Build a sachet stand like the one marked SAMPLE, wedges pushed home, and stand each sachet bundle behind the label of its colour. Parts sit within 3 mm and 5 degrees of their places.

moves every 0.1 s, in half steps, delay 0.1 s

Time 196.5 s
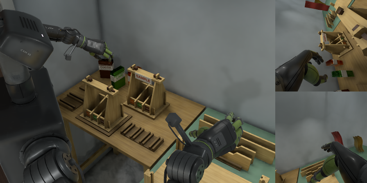C537 R545647403504555583592465519096t515488623i521606624m504606625r487607622l472604602e492677305 L450700585532583545409513539043t515482624i524424625m506423626r490460566l478461560e366628528

L506566527516532507500
L504568520513530505500
L501560512511524506500
L499548504509518504500
L500526500507512503500
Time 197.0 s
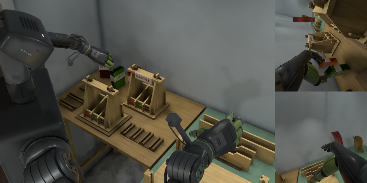C537 R545647403504555583592465519096t515488623i521606624m504606625r487607622l472604602e492677305 L452718592541579545424503565043t515482624i524424625m506423626r490460566l478461560e377643535

L500508498
hold
hold
hold
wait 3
L499494496
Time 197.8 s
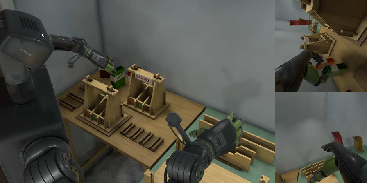C537 R545647403504555583592465519096t515488623i521606624m504606625r487607622l472604602e492677305 L452722592542579545427500569043t515482624i524424625m506423626r490460566l478461560e380645535

hold
hold
hold
L507512503496500501500
L515526511494502501500
L520532516
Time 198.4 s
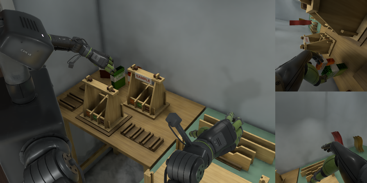C537 R545647403504555583592465519096t515488623i521606624m504606625r487607622l472604602e492677305 L452723592542579544427501568043t515482624i524424625m506423626r490460566l478461560e381647536

L518528515
L510516508
L503504503
hold
hold
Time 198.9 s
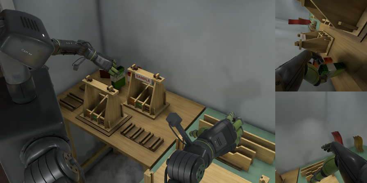C537 R545647403504555583592465519096t515488623i521606624m504606625r487607622l472604602e492677305 L456729596542580543428502569043t515482624i524424625m506423626r490460566l478461560e389655537

hold
hold
Lt500495500i500504500m500506499
hold
Li500504500
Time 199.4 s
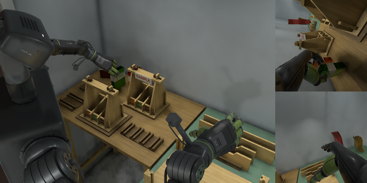C537 R545647403504555583592465519096t515488623i521606624m504606625r487607622l472604602e492677305 L456729596542580543428501569039t515480624i524426625m506427625r490460566l478461560e389655537

Lt500497500i500504500m500504500
Lt500497500i500504500m500504500
Lt500497500i500504500m500504500
Lt500500501i500504500m500504500
Li500499500m500499500
Lt501492498i499502499m500502499r500500499l501500499
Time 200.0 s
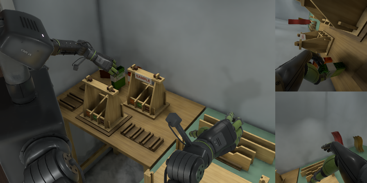C537 R545647403504555583592465519096t515488623i521606624m504606625r487607622l472604602e492677305 L456729596542580543428501569030t515478625i524432625m506433625r490460566l478461560e389655537

Lt502482496i499506499m500505498r500500497l501500497
Lt502478494i499510498m500510497
Lt501481494i499511497m500510496r500500497l501500497
Lt501480494i499513497m499512496r500500497l501500498
Ll500500498
Lr500500497l500500498
Li498511497l500500498
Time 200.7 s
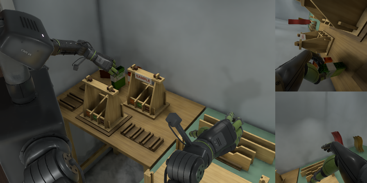C537 R545647403504555583592465519096t515488623i521606624m504606625r487607622l472604602e492677305 L456729596542580543428501569026t515475624i524433625m506434625r490460561l479461555e389655537

Lt502479494r500499497l500499498
hold
L500490498
L499476496r500499498l500499498
L497466497
L497462497
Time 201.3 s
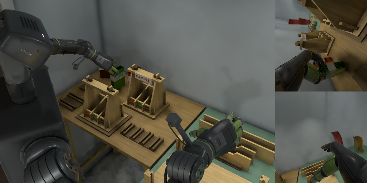C537 R545647403504555583592465519096t515488623i521606624m504606625r487607622l472604602e492677305 L456728596542580543428501569026t515475624i523433625m506434625r490459557l479459552e388653537

L500468498t501479494m500510496r499498499l500499500
L500480498
hold
hold
hold
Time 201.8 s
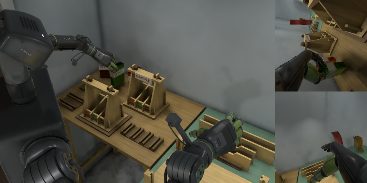C537 R545647403504555583592465519096t515488623i521606624m504606625r487607622l472604602e492677305 L456722596542580543428501569026t515475624i523433625m506434625r490457556l478458551e386650537

hold
hold
L499474496
L499448496500500498500
L501420494498500498500
L502402489496500499500
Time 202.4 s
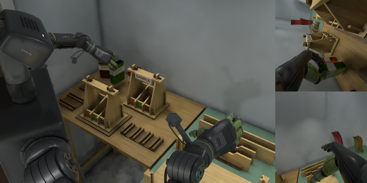C537 R545647403504555583592465519096t515488623i521606624m504606625r487607622l472604602e492677305 L456717596543580543428502569026t515475624i523433625m506434625r490457556l478458551e384648536

L505392485
L506392480496500499500
L508394474496502499500
L512396469496502499500
L517398464496500499500
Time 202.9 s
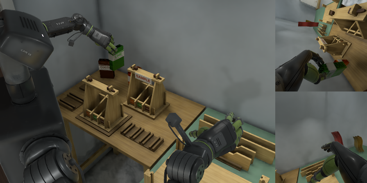C537 R545647403504555583592465519096t515488623i521606624m504606625r487607622l472604602e492676305 L458690592543581540428504569026t515475624i523433625m506434625r490457556l478458551e376639534

L519400457496500499500
L523406448496502499500
L524410441496502499500
L528418434496502499500e496502501
L533426427495502497500e503504503
